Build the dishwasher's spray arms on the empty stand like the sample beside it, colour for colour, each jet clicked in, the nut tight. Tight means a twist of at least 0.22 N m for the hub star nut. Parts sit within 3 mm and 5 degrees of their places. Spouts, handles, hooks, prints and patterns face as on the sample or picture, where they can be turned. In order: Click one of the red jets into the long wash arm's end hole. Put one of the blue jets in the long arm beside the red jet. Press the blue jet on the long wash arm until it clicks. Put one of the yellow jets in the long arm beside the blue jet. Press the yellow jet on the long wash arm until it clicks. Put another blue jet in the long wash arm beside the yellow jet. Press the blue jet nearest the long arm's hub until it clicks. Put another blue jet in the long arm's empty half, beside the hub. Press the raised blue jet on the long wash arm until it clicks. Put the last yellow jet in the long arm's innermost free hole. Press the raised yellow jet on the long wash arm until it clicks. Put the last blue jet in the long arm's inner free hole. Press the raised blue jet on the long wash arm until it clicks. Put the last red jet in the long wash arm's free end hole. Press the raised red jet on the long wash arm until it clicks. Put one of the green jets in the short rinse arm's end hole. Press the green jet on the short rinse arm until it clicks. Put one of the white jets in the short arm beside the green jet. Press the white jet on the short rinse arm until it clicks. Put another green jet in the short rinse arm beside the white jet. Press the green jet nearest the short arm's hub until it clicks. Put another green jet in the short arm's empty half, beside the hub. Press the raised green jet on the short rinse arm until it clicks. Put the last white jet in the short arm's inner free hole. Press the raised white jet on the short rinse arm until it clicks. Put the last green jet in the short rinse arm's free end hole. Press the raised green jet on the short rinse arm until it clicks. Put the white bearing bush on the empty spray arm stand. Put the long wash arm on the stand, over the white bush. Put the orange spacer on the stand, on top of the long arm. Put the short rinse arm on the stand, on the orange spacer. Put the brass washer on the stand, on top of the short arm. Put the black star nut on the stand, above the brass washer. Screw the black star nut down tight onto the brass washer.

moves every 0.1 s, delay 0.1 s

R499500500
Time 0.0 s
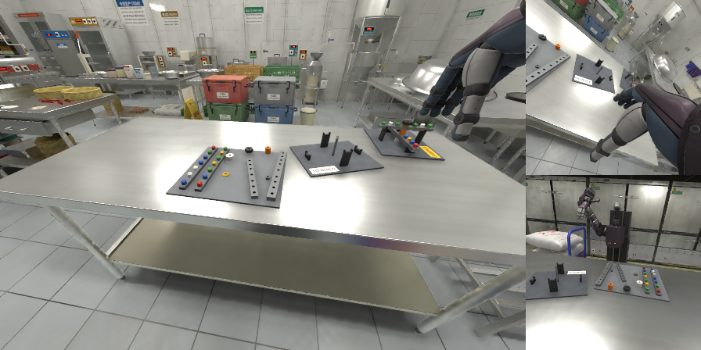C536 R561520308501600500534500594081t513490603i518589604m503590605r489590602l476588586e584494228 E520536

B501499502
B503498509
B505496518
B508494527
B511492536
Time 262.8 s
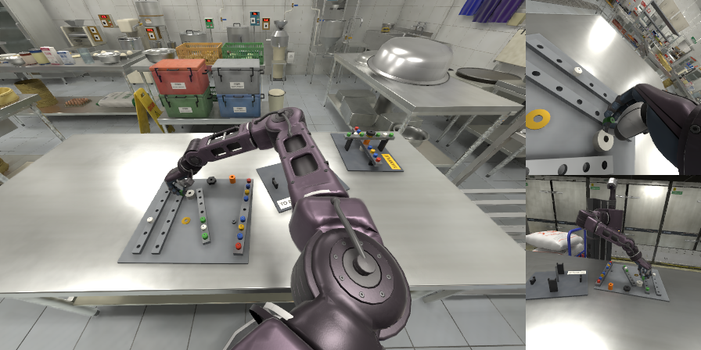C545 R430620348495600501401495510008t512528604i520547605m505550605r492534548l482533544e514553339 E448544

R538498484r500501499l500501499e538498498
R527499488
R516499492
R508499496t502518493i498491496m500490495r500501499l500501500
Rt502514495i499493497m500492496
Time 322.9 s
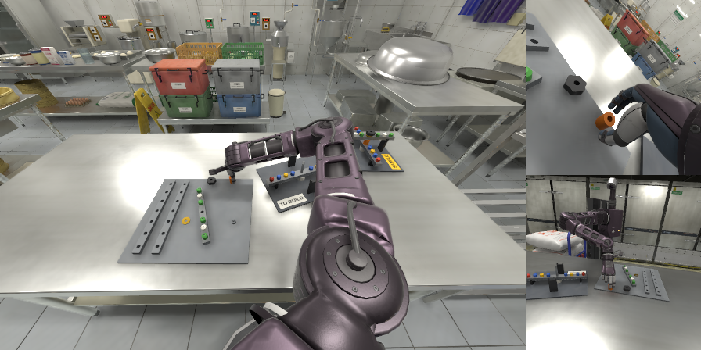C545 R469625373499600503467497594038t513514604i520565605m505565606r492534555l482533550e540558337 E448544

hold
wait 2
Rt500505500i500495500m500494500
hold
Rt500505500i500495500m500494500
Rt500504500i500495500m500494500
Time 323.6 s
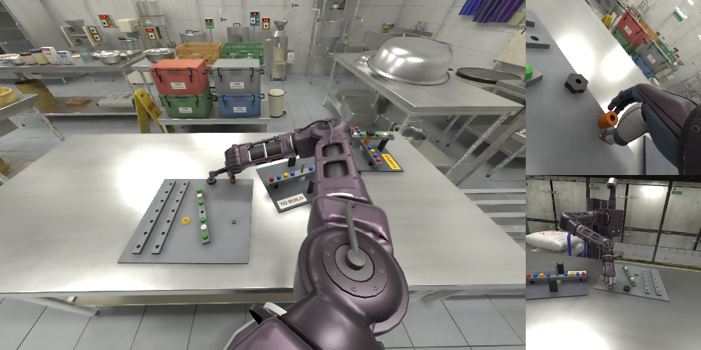C545 R469626373499600504467496594032t513517604i520561605m505561606r492534555l482533550e540558337 E448544

Rt500504500i500495500m500494500
Rt500504500i500495500m500494500
Rt500504500i500495500m500494500
Rt500499500i500495500m500499499
Ri500495500m500500499
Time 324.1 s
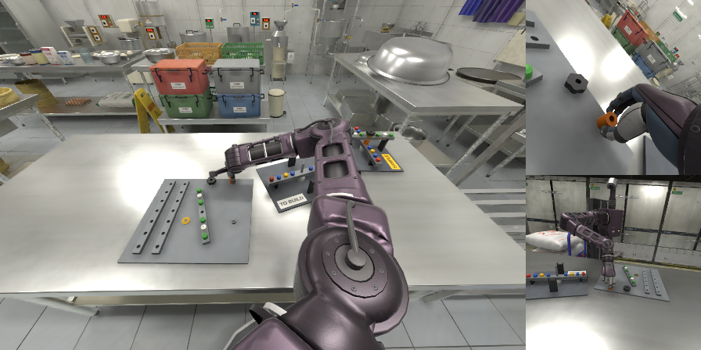C545 R469626373499600504467496594020t513521605i520554605m505554606r492534555l482533550e540558337 E448544

Rt500505499i499499500m500497499
Rt501512497i499499499m500494498r500500498l500501499
Rt501511498m500495499l501500498
R500496499i500497499r500500497l501500498
R501490499m499495498l501500498
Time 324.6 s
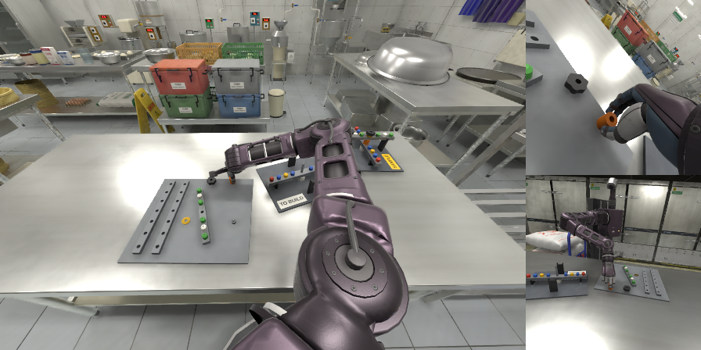C545 R469626373499600504467496594018t513522604i520553605m506552605r492534554l482533549e540558337 E448544

R506486499i499496499m499494498r500500498l501500498
R513484500r500500498l500500498
R525483501500501500500r500500498l500500498
R538484501r500500498l500500498
R547484502500501500500
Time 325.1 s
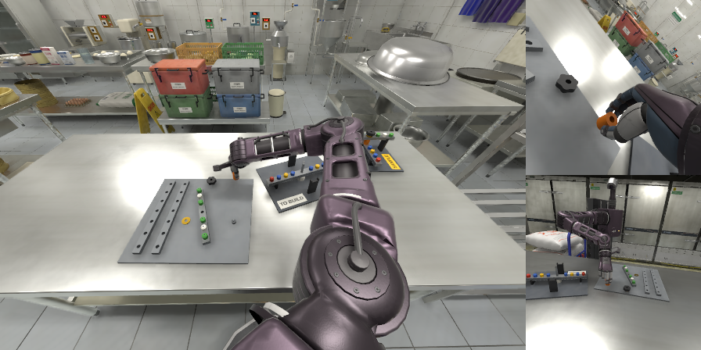C545 R475619374499600504467496594018t513522605i520553605m505552606r492534551l482533546e547556335 E448544

R550484502r500501498l500501499
R551484502500501500500
R550484502
R550483502500501500500
R550483502t500509498r499501499l500501499e532504469
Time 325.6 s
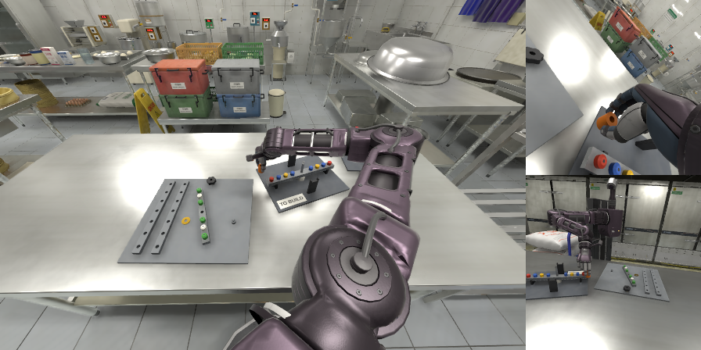C545 R500611375499600504469496595018t513522605i520553605m505552606r492534548l482534544e569556323 E448544

R550484502500501499500e529505469
R550485502500502499500
R547485502
R544485502500501500500
R534489502
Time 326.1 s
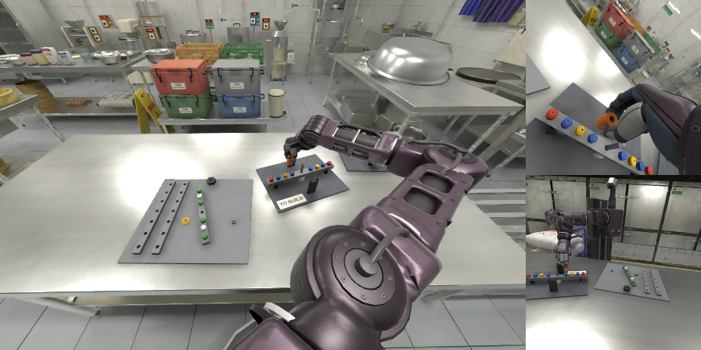C545 R527603377499600504471496596018t513522605i520553605m505552606r491535548l482535543e584557307 E448544

R523492501t500510498m500494497r500501499
R511496500
R504498500
hold
hold
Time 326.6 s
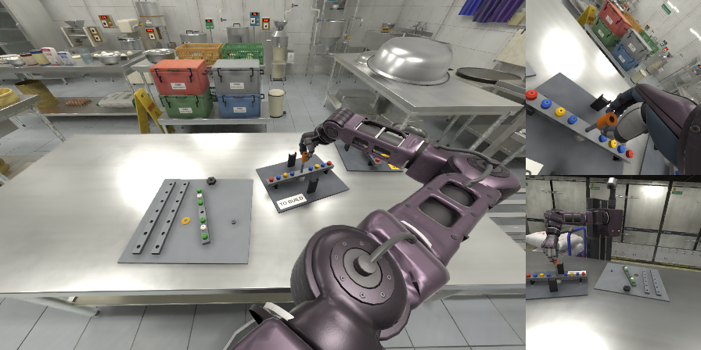C545 R538599378499600504471496596018t512522605i520553605m505552605r491536547l482535543e588557301 E448544

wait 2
R498500500t500511497i500496499m500493498
R497500500
hold
Rt501511497i499495499m500493497
hold
